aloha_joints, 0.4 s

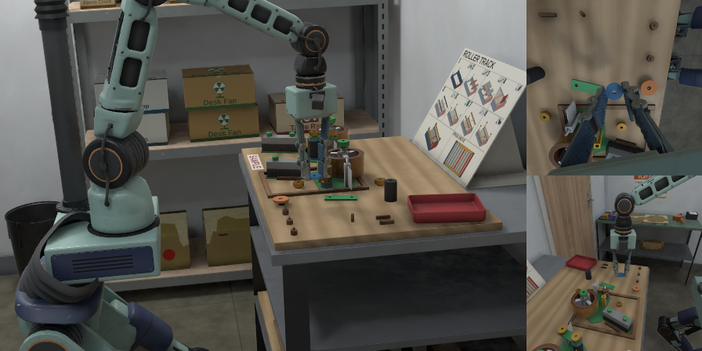R joints 21 11 30 110 -6 60 -93, 444 47 99, 1 0 -100, -97 -25 -1, 28. Torso joints 219. Base. Camera 160 -1558 614, 10 95 -31, 99 -12 -5
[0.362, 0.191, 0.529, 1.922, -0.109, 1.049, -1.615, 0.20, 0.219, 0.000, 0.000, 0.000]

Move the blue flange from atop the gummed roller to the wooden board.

[0.378, 0.241, 0.496, 2.042, -0.151, 0.886, -1.628, 0.15, 0.219, 0.000, 0.000, 0.000]
